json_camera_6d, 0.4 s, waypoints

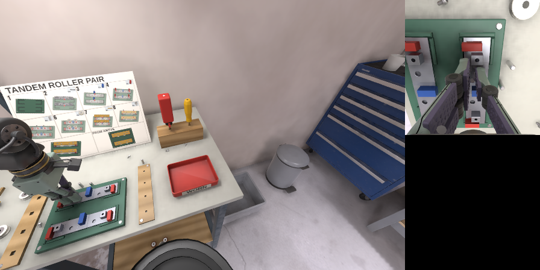R -391 182 452, 0 74 68, -31 -65 70, 7. Base. Head -18 43. Camera 487, 0 -74 -68
{"arm": {"position": [-0.391, 0.182, 0.452], "rotation": [-0.952, 0.205, -0.228, -0.307, -0.646, 0.699], "gripper": 0.007}, "base": [0.000, 0.000, 0.000], "head": [-0.313, 0.742]}

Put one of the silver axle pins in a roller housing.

{"arm": {"position": [-0.391, 0.183, 0.453], "rotation": [-0.952, 0.205, -0.229, -0.308, -0.645, 0.700], "gripper": 0.018}, "base": [0.000, 0.000, 0.000], "head": [-0.310, 0.743]}
